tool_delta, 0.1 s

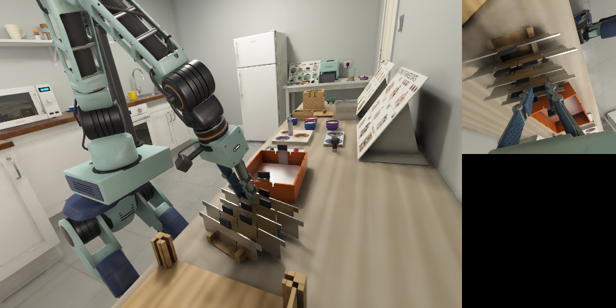R -3 286 465, 25 93 26, -72 0 70, 29. Base. Camera 366, -5 37 93, 99 13 0

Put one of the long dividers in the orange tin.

R498500495500500500489 B500500500
